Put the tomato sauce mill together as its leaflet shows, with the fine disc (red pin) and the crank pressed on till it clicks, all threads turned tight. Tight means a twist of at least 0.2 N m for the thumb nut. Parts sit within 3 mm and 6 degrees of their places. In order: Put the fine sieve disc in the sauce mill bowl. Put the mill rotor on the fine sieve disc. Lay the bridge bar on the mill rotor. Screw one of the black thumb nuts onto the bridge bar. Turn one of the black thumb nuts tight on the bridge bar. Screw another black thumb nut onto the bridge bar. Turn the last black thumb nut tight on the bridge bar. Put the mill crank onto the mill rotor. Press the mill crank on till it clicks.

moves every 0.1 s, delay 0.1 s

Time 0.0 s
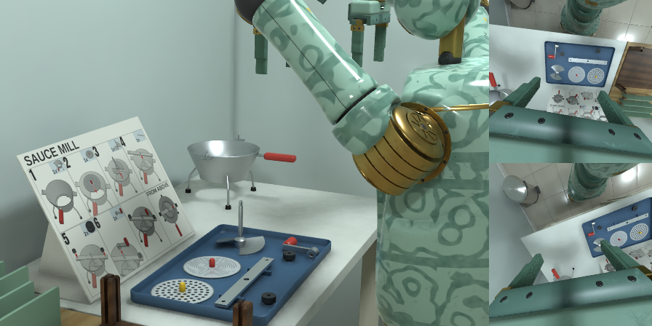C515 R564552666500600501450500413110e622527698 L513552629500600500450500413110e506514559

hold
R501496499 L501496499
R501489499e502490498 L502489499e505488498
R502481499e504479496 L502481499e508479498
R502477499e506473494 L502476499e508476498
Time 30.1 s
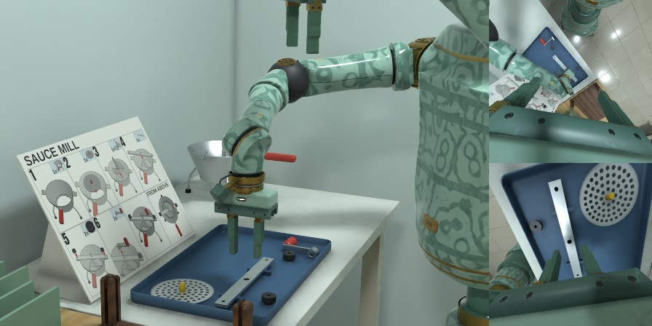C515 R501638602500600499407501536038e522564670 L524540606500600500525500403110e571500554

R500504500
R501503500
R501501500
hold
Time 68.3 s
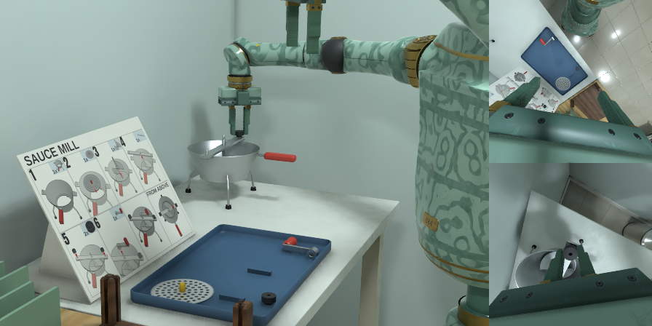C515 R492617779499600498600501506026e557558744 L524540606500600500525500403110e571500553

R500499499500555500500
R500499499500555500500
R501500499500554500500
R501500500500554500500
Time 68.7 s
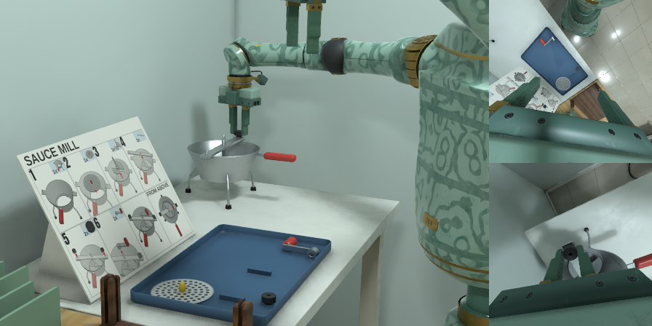C515 R493617779499600499563500422026e557558745 L524539606500600500525500403110e571500553

R500499499500554500500
R500499499500554500500
R500500499500554500500
R500500500500551500500
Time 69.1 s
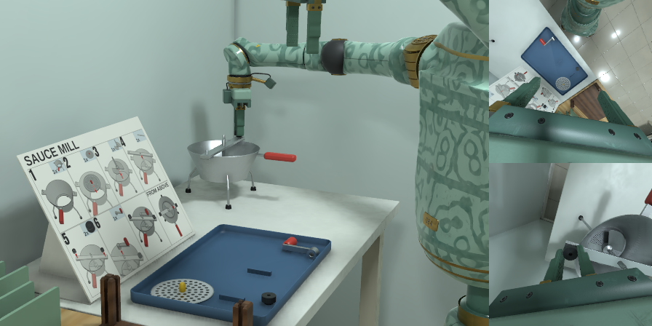C515 R493617779499600499496499400026e557559745 L524540606500600500525500403110e571500553

R500499499500531500500
R500499499500511500500
R500500499500502500500
hold
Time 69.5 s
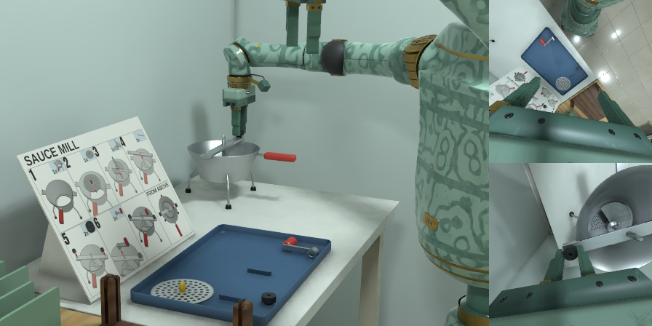C515 R493617779499600499458498409026e557559744 L524540606500600500525500403110e571500553

R500499499500496500512
R500499499500476500500
R501500500500455500500
R501500501500447500500
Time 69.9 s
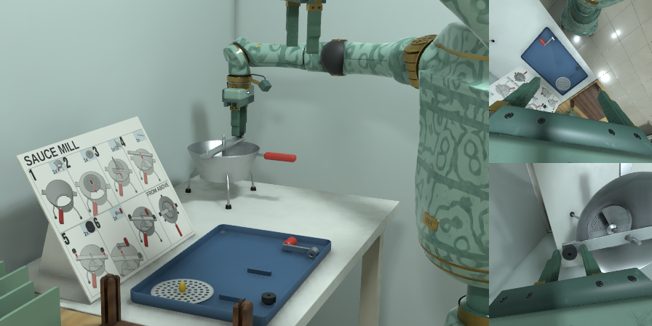C515 R492617779499600499482498402038e557559744 L524540606500600500525500403110e571500553

R501499500500445500500
R500499499501445500500
R500499500501445500500
R501499500500446500500
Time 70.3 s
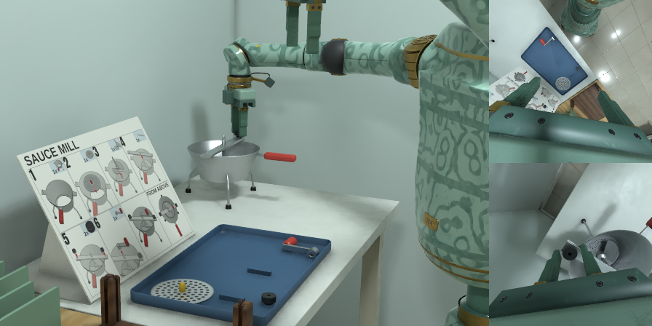C515 R492617779499600499569500428038e557558745 L524540606500600500525500403110e571500553

R501500500500446500500
R501500500500446500500
R500499500500445500500
R500499500500445500500
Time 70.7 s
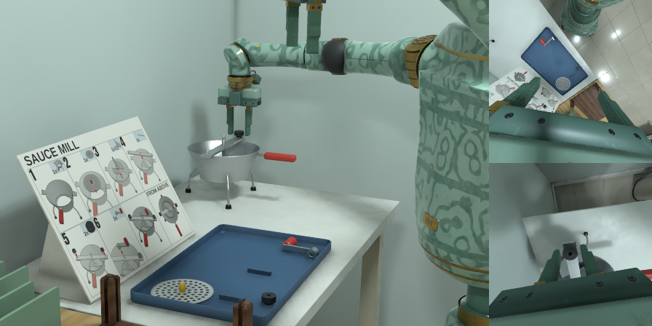C515 R493617779499600499600501492038e557558745 L524540606500600500525500403110e571500553

R500499500500446500500
R501499500500445500500
R501499500500446500500
R500499500500445500500
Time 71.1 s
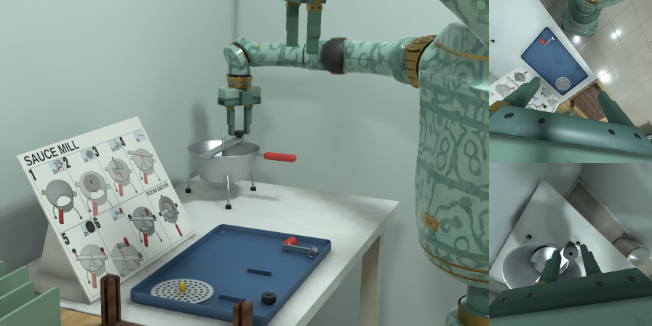C515 R493617779499600498565502576038e557558745 L524540606500600500525500403110e571500553

R500500500500446500500
R500500500500446500500
R501499500500446500500
R501499500500445500500e503495500
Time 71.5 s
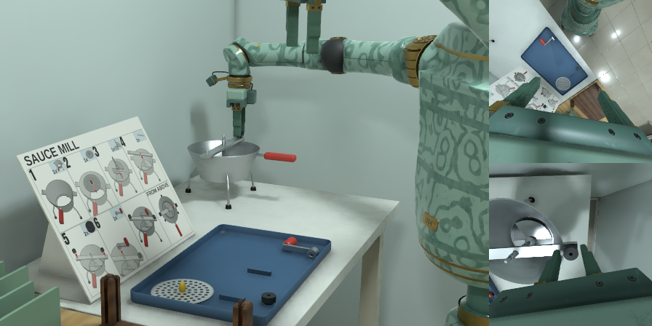C515 R492617779499600499498501600038e557557744 L524540606500600500525500403110e571500553

R501499500500446500500
R500499500500445500500
R500500499500445500500
R500500499500445500500
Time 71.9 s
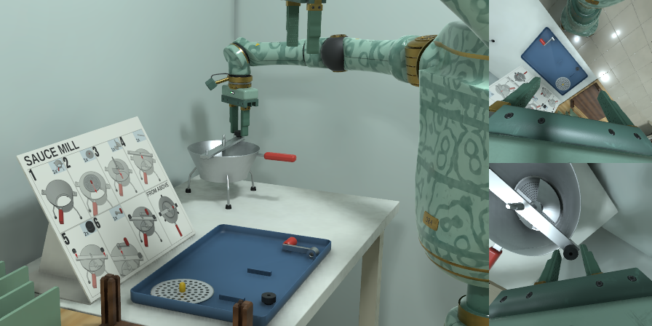C515 R492617779499600499425500566038e557556745 L524540606500600500525500403110e571500553

R501499500499445500500
R501499500499446500500
R501499500500450500500
R501500500501469500500
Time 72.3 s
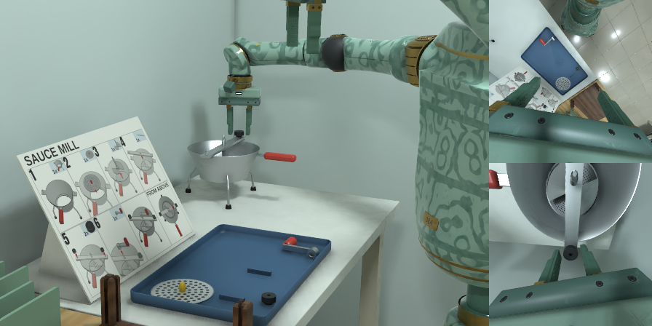C515 R492617779499600498401498489038e557556745 L524540606500600500525500403110e571500553

R500500500500489500500
hold
hold
R501499500500524500462
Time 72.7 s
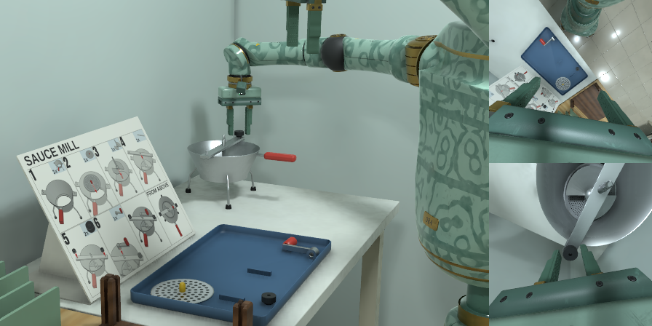C515 R492617779499600499404498471038e557556744 L524540606500600500525500403110e571500553

R501499500500547500500
R500499501500555500500
R500499500500555500500
R500500500500554500500
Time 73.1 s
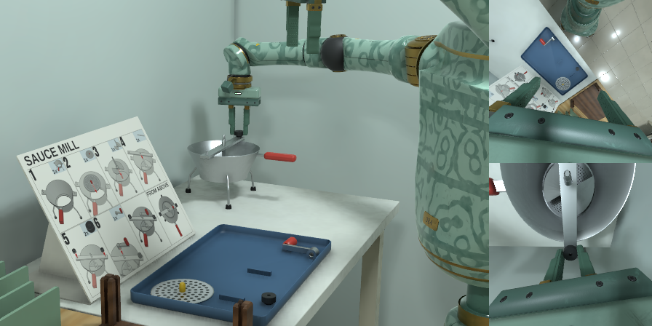C515 R492617779498600499411499545025e557556744 L524540606500600500525500403110e571500553

R501500500500555500500
R501500500500554500500
R501500499500555500500
R501500499500556500500
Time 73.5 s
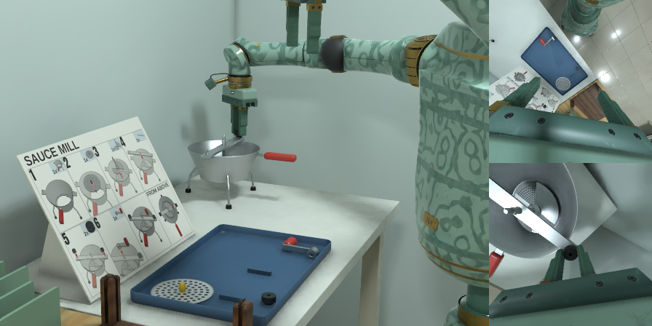C515 R492617779498600499474501596025e557557744 L524540606500600500525500403110e571500553

R501500499500555500500
R501500499500555500500
R500500499500554500500
R500500499500555500500
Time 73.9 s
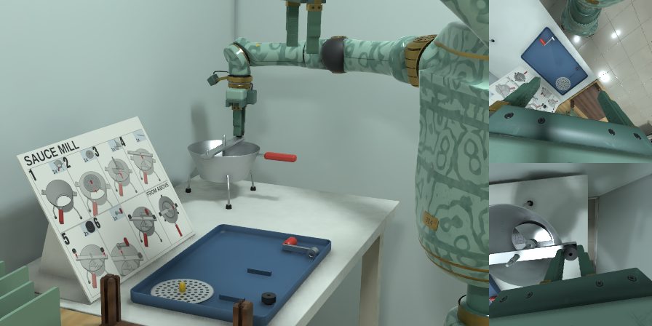C515 R492617779498600499545502589025e557557744 L524540606500600500525500403110e571500553

R500500499500554500500
R501500499500554500500
R501500499500554500500
R500500499500554500500
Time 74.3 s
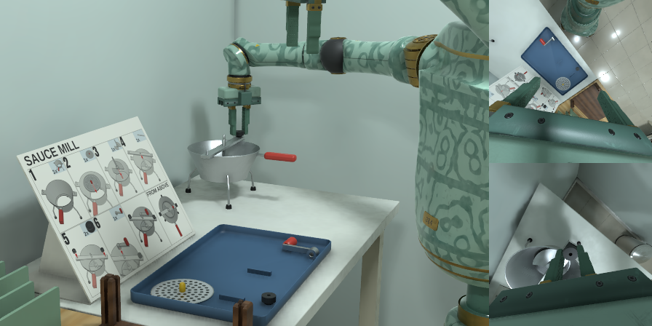C515 R492617779499600499599501517025e557558744 L524540606500600500525500403110e571500553

R500500499500555500500
R500500499500555501500
R500500499500554501500
R500500499500555501500
